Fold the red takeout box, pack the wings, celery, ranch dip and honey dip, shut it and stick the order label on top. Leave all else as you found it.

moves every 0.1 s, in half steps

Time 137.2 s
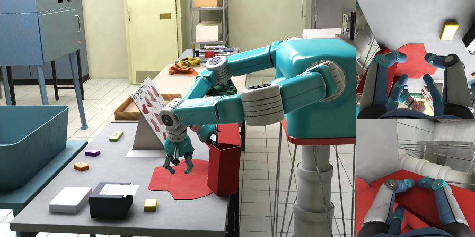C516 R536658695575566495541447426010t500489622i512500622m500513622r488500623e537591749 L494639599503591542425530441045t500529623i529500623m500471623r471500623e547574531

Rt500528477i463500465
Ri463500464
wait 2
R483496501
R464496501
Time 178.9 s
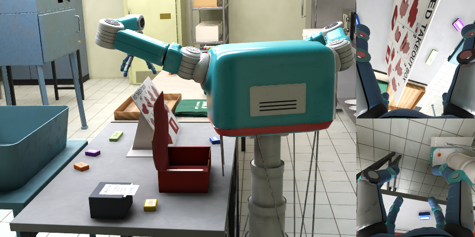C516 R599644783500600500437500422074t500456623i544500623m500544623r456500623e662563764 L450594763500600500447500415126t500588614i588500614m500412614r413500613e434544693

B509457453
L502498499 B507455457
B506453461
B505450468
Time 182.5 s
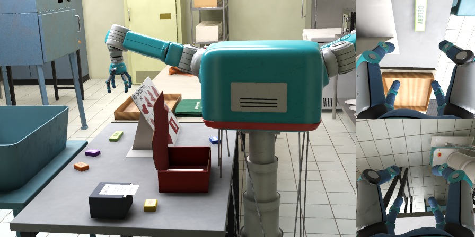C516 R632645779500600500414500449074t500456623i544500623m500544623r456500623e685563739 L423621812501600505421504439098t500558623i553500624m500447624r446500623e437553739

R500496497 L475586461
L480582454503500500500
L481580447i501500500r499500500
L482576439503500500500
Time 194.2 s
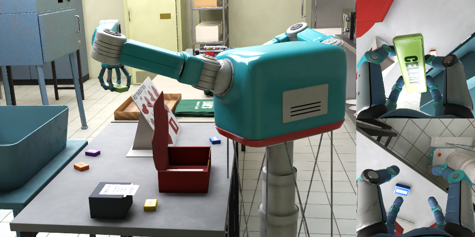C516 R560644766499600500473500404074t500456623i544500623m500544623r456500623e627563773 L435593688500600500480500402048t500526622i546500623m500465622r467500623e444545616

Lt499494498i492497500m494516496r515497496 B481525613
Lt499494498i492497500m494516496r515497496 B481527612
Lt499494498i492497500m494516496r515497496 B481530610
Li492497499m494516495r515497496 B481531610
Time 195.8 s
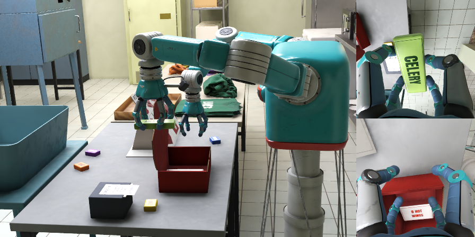C516 R506644706500600500553500415074t500456623i544500623m500544623r456500623e548563761 L480593560500600500559500419048t500527622i546500623m500465622r467500623e536545520

Li492497499m494516495r514497496 B490554554
R500498500 L497498500i492497499m494516495r514497496 B491556535
R501498504500502500500 Li492497499m494516495r514497496 B492558524
Li492497499m494516495r514497496 B493558524
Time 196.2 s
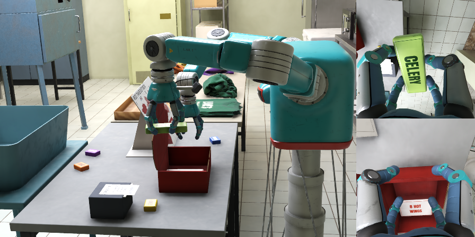C516 R503645700500600500558500419074t500456623i544500623m500544623r456500623e539563756 L486593553500600500564500423048t500527622i546500623m500465622r467500623e549545516

L506496498i492497499m494516495r514497496
Li492497499m494516495r514497496
Li492497499m494516495r514497496
R503498503 Li492497500m494516496r514497496
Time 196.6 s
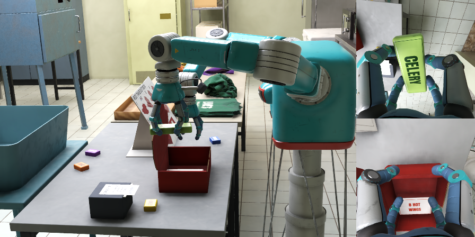C516 R503644698500600500560500420074t500456623i544500623m500544623r456500623e537563755 L490593551500600500566500425048t500527622i546500623m500465622r467500623e552545515

Lt499495498i492497500m494516496r514497496
Lt499495498i492497500m494516496r514497496
Lt499495498i492497499m494516496r515497496
Lt499495498i492497499m494516495r515497496
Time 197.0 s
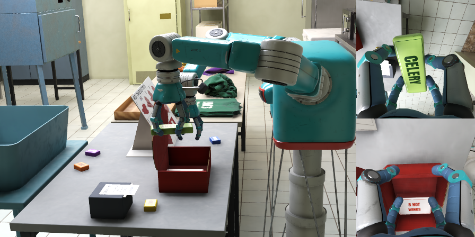C516 R502645697500600500560500420074t500456623i544500623m500544623r456500623e537563755 L490593550500600500567500425048t500527622i546500623m500465623r467500623e553545514

Lt499495498i492497499m494516495r515497496
Lt499495498i492497499m494516495r515497496
R500504513497502503500 L503502513t499495498i493497499m494516495r514497496 B500500500
R495524546493504511500 L504518551500502500500i493497499m494516495r514497496
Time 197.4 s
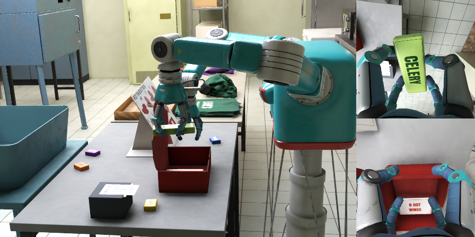C516 R502646699498600498560500420074t500456623i544500623m500544623r456500623e537563756 L491594551500600500567500426048t500527622i546500623m500465622r467500623e554545514

R493540575489506518500 L506534584i493497499m494516495r514497496
R490546593486510520500 L509538603500504500500i493497499m494516495r514497496
R488546591486510520500 L509538603500504500500i493497500m494516496r514497496
R486546588486508520500e555522561 L508538599500504500500i493497500m494516496r514497496
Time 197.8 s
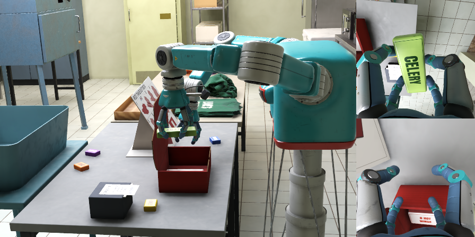C516 R499655716484598490555500417074t500456623i544500623m500544623r456500623e548569771 L493602571500600499565499424048t500527622i546500622m500465622r467500623e544546520

R484546590486508520500 L506538597501504502500i493497500m494516496r514497496e443502544
R480544591486510520500 L508538599501504502500t499495499i492497500m494516496r515497496e441500551
R480538578486508517500 L509538600500504500500t499495499i492497500m494516496r515496496e437506559
R489520543492504509500 L509540600502504499500i492497500m494516496r515496496e438514563
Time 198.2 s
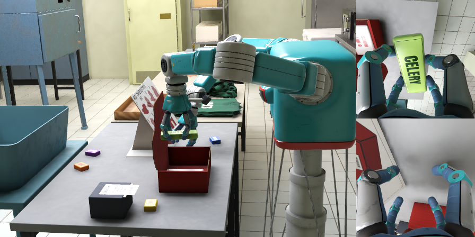C516 R495666736469593481550498413074t500456623i544500623m500544623r456500623e558574781 L494613596500600499563499422048t500527622i546500623m500465623r467500623e530547531

L506538597503504500500t499495498i492497499m494516495r514496496e444514566
L508538596500504500500t499495498i492497499m494516495r515496496
L509538597500504500500t499495498i493497499m494516495r515496496
L509538600501504502500t499495498i493497499m494516495r514496496
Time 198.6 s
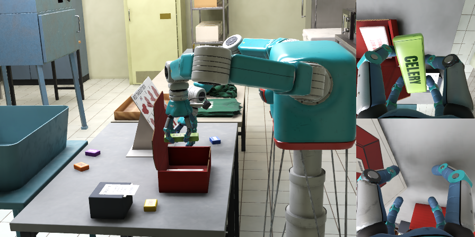C516 R494666737469593481550499413074t500456623i544500623m500544623r456500623e559574781 L496622617501600500560499420048t500527622i546500623m500465622r467500623e517551548

R502498499 L509538600501504502500t499495498i493497499m494516495r514496496
L509538597t499495498i493497499m494516495r514496496
L509538597500504500500i493497499m494516495r514496496e473524594
L509538597i493497500m494516496r514496496e480526596
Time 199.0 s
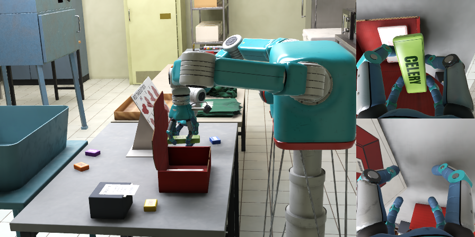C516 R494666736469593481550499413074t500456623i544500623m500544623r456500623e559574781 L497631639500600499558499418048t500527622i546500622m500465622r467500623e510557568

L509538600501504502500i493497500m494516496r514496496e487530598
L509538597501504502500t499495499i493497500m494516496r514496496e494534595
L509538597501504502500t499495499i492497500m494516496r515496496e501538597
L509538597500504500500i492497500m494516496r515496496e509536597
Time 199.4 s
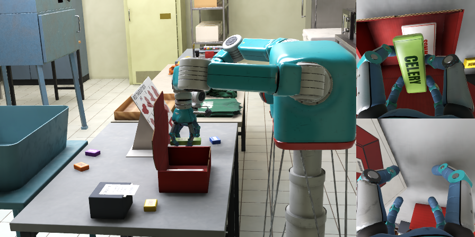C516 R494666736469593481550499413074t500456623i544500623m500544623r456500623e559574781 L499640661500600500556500417048t500527622i546500623m500465623r467500623e508565590

L508538596500504500500t499495498i492497499m494516495r515496496
L507542591t499495498i493497499m494516495r515496496
L505552574503502500500t499495498i493497499m494516495r515496496
L501562541t499495498i493497499m494516495r514496496
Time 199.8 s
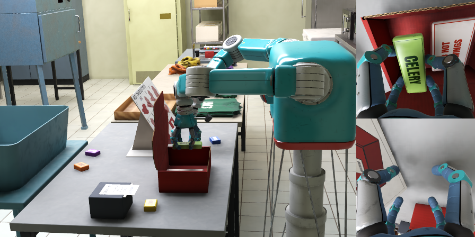C516 R494666737469593481550499413074t500456623i544500623m500544623r456500623e559574781 L500652679501600500554499416048t500527622i546500623m500465622r467500623e513575610

L496570514t499495498i493497499m494516495r514496496
L497570503t499495498i493497499m494516495r514496496
L499566498i493497500m494516496r514496496e512540514
L499558498i493497500m494516496r514496496e513534515
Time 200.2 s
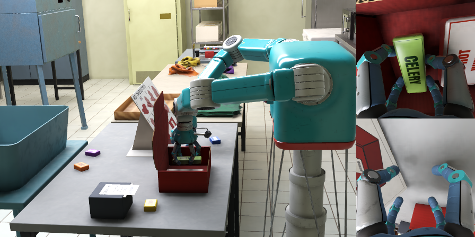C516 R494666736469593481550499413074t500456623i544500623m500544623r456500623e559575781 L499667680500600500554500416048t500527622i546500623m500465623r467500623e516585615

L494550500t499495499i493497500m494516496r514496496
L490534501t499495499i492497500m494516496r515496496
L488520502i492497500m494516496r515496496
L493506501t499495498i492497499m494516495r515496496
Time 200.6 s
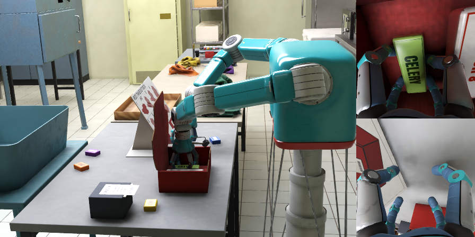C516 R494666736469593481550499413074t500456623i544500623m500544623r456500623e559574781 L497675680500600500554500416048t500527622i546500623m500465623r467500622e519592618

Lt499495498i493497499m494516495r515496496
Lt499495498i493497499m494516495r514496496
Lt499495498i493497499m494516495r514496496
L502498499t500497499i495498500m497511498r509497498
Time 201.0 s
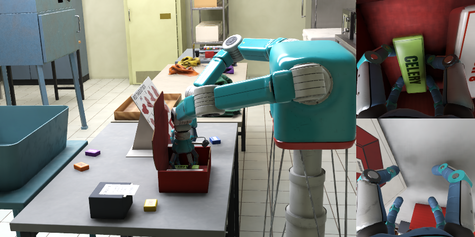C516 R494666736469593481550499413074t500456623i544500623m500544623r456500623e559574781 L497675680500600500554500416048t500527622i546500623m500465623r467500623e519592618

Lt500499500i499500500m499503500r502499500
Lt500501500i501500500m500499500r499500500
Lt500502500i502500500m500498500r498500500
Lt500504500i504500500m500497500r497500500
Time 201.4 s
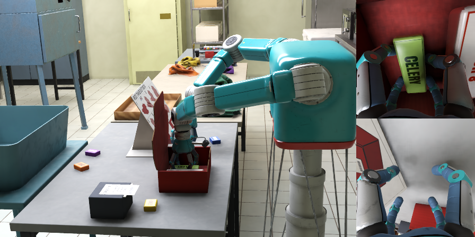C516 R494666736469593481550499413074t500456623i544500623m500544623r456500623e559574781 L497675680500600500554500416053t500529622i548500623m500463623r465500623e519592618

Lt500507500i506500500m500495500r495500500
Lt500515500i509500500m500490500r489500500
Lt500513501i505500500m500489500r488500500
Li500500501m500491500r489500500
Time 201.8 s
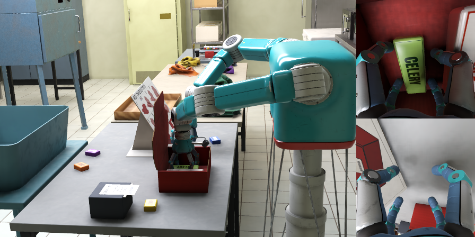C516 R494666736469593481550499413074t500456623i544500623m500544623r456500623e559574781 L497675680500600500554500416076t500543623i555500623m500454623r456500623e519592618

Li496500500r492500500
Li499500500m500501500
Li495500500m500504500r502500501
Li495500500
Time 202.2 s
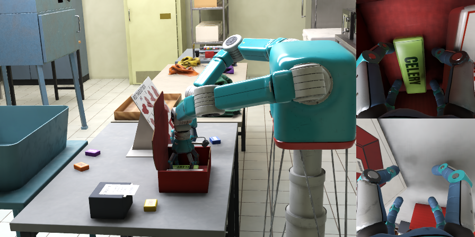C516 R494666736469593481550499413074t500456623i544500623m500544623r456500623e559574781 L496675680500600500554500416077t500544623i551500623m500453623r451500623e519592618

Lr504500500
Li495500500r504500500
R497500500 L503490500500500500500t500495500i490500500m500507500r510500500
R490504501 L503462503t500488500i488500500m500512500r512500500
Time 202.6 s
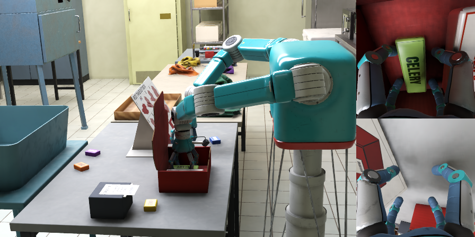C516 R494666737469593481550499413074t500456623i544500623m500544623r456500623e559575781 L497673680500600500554500416071t500542623i544500623m500458623r457500623e519591618

R484508500 L501434504t500488500i488500500m500512500r512500500
R480510501 L503414500t500488500i488500500m500512500r512500500
R480510501 L506408492500502500500t500494500i488500500m500505500r511500500e478436477
R479504500 L505410475501508502500t500495500i495500500m500505500r505500500
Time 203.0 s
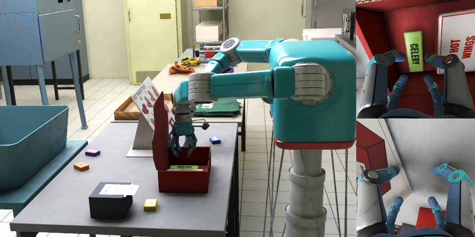C516 R490669737469593481550498413074t500456623i544500623m500544623r456500623e556577779 L497657680500600500553500415047t500529623i532500623m500469623r469500623e515580614

R477498498498502501500 L504426455500516503500i495500500m500504500r504500500
R476496494498506501500 L502458425500528506500t500495499i495500499m500506499r505500499
R475498490501506502500t500499501 L501486402501538507500t500499500i499500500m500501500r501500500
R474498488501506502500 L500498392501540507500i499500500m500501500r501500500e480474393
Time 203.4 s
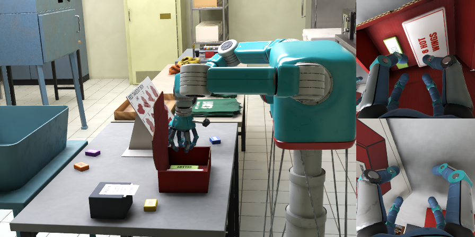C516 R484669736467593482546499411074t500456623i544500623m500544623r456500623e553579776 L497648662495600502532503405039t500525623i527500623m500473623r474500623e509570596

R476496487500506500500 L500500392499540508500e490474396
R475496490500508500500 L499502393501542510500t500501500e497482398
R477498488500508500500t500499500 L499506393499542508500e505484398
R477498488500506500500 L494508395498542510500
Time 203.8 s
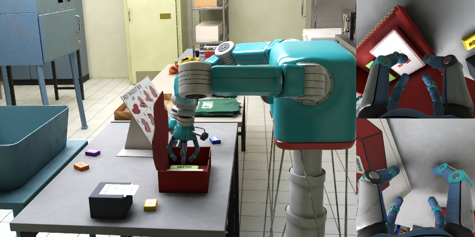C516 R478669733467593483541498409074t500456623i544500623m500544623r456500623e549580772 L496649638489599504500505400040t500527623i527500623m500473623r473500623e508565573

R478498490500506500500 L490510396496546511500
R474494491500506500500 L481512398495548512500
R477498488500506500500 L475520400493550514500
R477498488500508500500 L461524407492556515500e525498434
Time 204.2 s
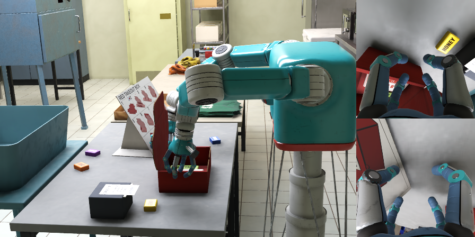C516 R473669731466593485537498407074t500456623i544500623m500544623r456500623e546582769 L491653616481598507463499407040t500527623i527500623m500473623r473500623e513564552

R479498491500506500500 L445528423490562516500e521498451
R488498495 L425532449490564519500e507508484
L424532473490556516500
L455514491495532510500
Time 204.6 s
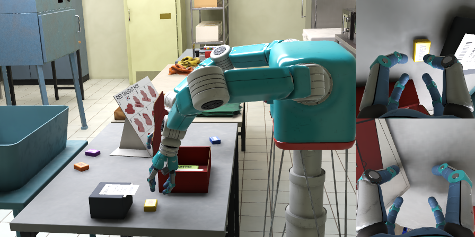C516 R470669730466593486535498406074t500456623i544500623m500544623r456500623e544583766 L476660606474596510428488431040t500527623i527500623m500473623r473500623e515565547

L490502498498510504500
hold
L503496500
hold
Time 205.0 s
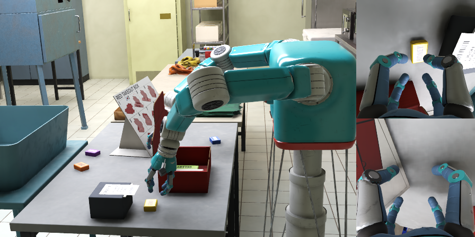C516 R470669730466593486535498406075t500455623i544500623m500544623r456500623e544583766 L476660606473596510427487433040t500527623i527500623m500473623r473500623e515566547

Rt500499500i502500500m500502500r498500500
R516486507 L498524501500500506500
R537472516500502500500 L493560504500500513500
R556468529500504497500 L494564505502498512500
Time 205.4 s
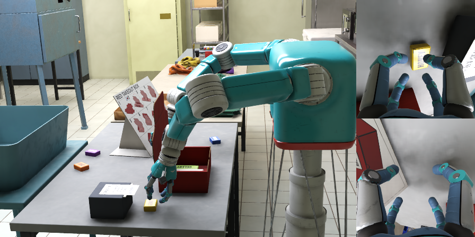C516 R475665732466593486534498406077t500455623i546500623m500545623r455500623e546580769 L474669606468594510428483432040t500527623i527500623m500473623r473500623e514571548

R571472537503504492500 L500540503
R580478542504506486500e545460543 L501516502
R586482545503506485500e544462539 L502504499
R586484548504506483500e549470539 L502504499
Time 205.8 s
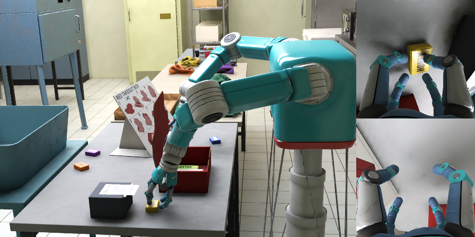C516 R493661742475596490529498404077t500455623i546500623m500545623r454500623e556571779 L474672607466593511429482432040t500527623i527500623m500473623r473500623e514575549

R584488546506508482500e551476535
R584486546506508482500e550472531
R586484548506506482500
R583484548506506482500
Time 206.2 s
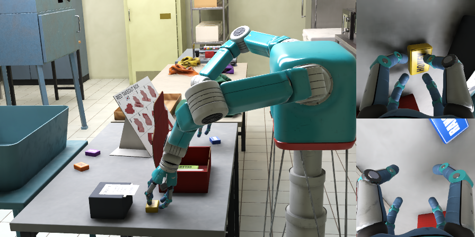C516 R512659753487599495524498403077t500455623i546500623m500545623r454500623e568566786 L474672607466593510429482432040t500527623i527500623m500473623r473500623e514576549

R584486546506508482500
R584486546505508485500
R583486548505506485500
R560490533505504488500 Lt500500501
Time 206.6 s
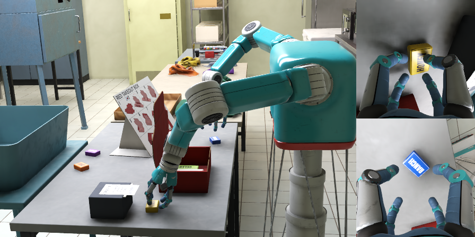C516 R531656763498600500518500402077t500455623i546500623m500545623r454500623e581561792 L474672607466593510429482432040t500527623i527500623m500473623r473500623e514576549

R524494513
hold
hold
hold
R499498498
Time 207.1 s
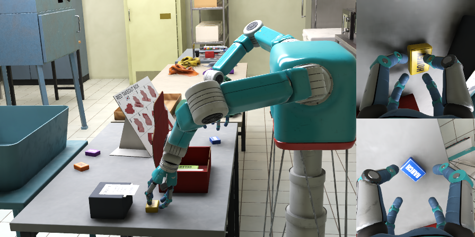C516 R532656764500600500518500402077t500455623i546500623m500545623r454500623e583560792 L474672607466593510429481432040t500526623i527500623m500473623r473500623e514576549

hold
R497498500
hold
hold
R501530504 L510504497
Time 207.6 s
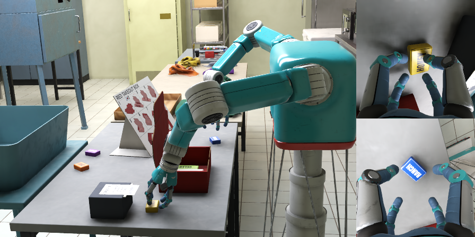C516 R532656764500600500518500402077t500455623i546500623m500545623r454500623e583561792 L474672607466593510429481432040t500526623i527500623m500473623r473500623e514576549

R499560508 L519502494t500501500
R499562508e471526493 L526502494
R501550504e478520495 L532502491
R501542502 L533502490t500498500
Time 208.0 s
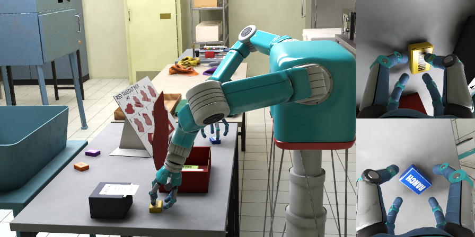C516 R531669765500600500518500402077t500455623i546500623m500545623r454500623e578566791 L478672606466593511429482432042t500529623i527500623m500473623r473500623e515575547

R503538500 L533502490
R502520499 L533502490
R502504499 L532502491t500497499
L520502493
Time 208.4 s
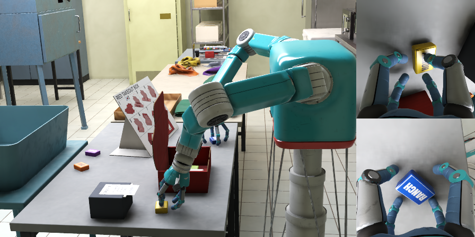C516 R531674765500600500518500402077t500455623i546500623m500545623r455500623e576570791 L485672604466593511429482432041t500528624i527500623m500473623r473500623e516576544

L510502497
Lt500498500
hold
Rt500504500i496500500m500496501r504500501 L504498499t500503500i505500500m500495500r495500500
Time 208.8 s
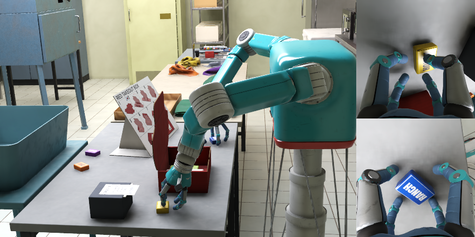C516 R531674765500600500518500402077t500455623i546500623m500545623r455500623e576570791 L485672604466593511429482432040t500527623i527500623m500473623r473500623e516576544

R500498500t500505500i495500500m500495501r505500501 L503480497500494497500t500513500i513500500m500487500r487500500
R500496500t500505500m500495500r505500500 L499460498500486494500t500522499i518500500m500482500r481500500
Rt500505500i495500500m500495500r505500500 L493456501504474489500t500516500i515500500r485500500
Rt500505500i495500500m500495500r505500500 L493464501504462483500t500508500
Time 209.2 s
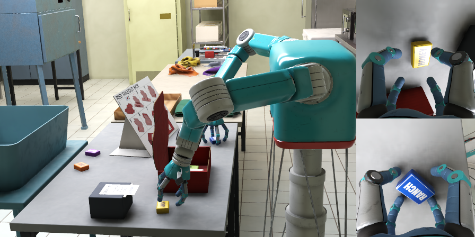C516 R531674765500600500518500402068t500459623i542500623m500541623r458500623e576569791 L485667604468594509434484427069t500542623i539500623m500460623r460500623e517572543

R502496499t500505500i495500500m500495500r505500500 L490472501506454482500t500501500
Rt500506500i495500500m500495500r505500500 L490476501506454482500
Rt500506500i495500500m500495500r505500500 L490476501506454482500
Rt500506500i495500500m500495500r505500500e499500498 L490476501504454483500e493488514
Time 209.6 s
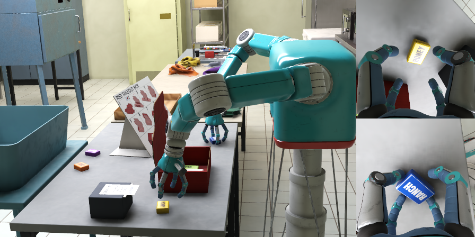C516 R531674765500600500518500402055t500467624i536500623m500535623r464500623e576569791 L483661604481598503465496406078t500546623i545500623m500455623r455500623e516569545

Rt500503500i495500500m500498500r505500500 L490478501503454482500
Rt500500499i495500500m500499500r505500500 L490480501504458483500
Ri495500500r505500500 L496484501504476489500
Ri495500500r505500500 L500494500502492496500
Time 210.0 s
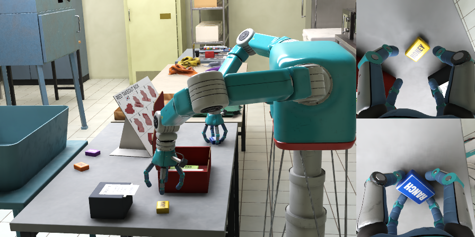C516 R531674765500600500518500402054t500467623i530500623m500535624r470500623e576569791 L481657604492600502493501400078t500546623i545500623m500455623r455500623e515568547

Ri495500500r505500500
Ri495500500r505500500
Ri495500500r505500500
Ri494500500r503500500
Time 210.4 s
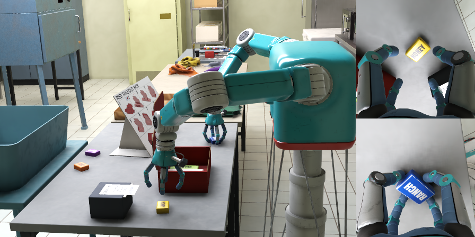C516 R531674765500600500518500402055t500467623i526500624m500535624r474500623e576569791 L481657604492600502494501400078t500546623i545500623m500455623r455500623e515568547

R503498500t500504499i494500498m500492498r506500498
Rt500509498i488500495m500486496r512500495
R503498500t500512497i483500492m500481494r518500492
hold
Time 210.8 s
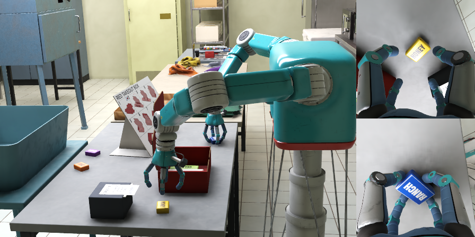C516 R532674765500600500518500402051t500468623i524500623m500533623r475500623e576569791 L481657604492600502493501400078t500546623i545500623m500455623r455500623e515568547

hold
R503468500
R500438497500502500500m500483495
R495424478500508500500
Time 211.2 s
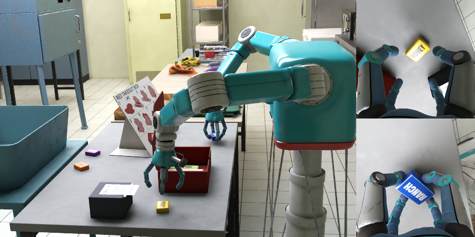C516 R532668765500600500517500402051t500469623i524500623m500533623r476500623e579566791 L481657604492600502493501400078t500546623i545500623m500455623r455500623e515568547

R486426456500512503500
R477448430500520503500
R472474411500526503500
R469484403501530504500e433504471
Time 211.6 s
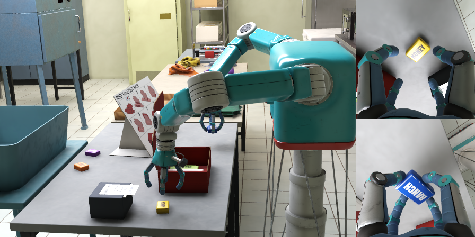C516 R527657751498600500503500400051t500469623i524500623m500533623r476500623e574563789 L481657604492600502493501400078t500546623i545500623m500455623r455500623e515568547

R468484401500530506500e426502463
R469482403498530504500
R469484403498530504500
R469486403498528504500
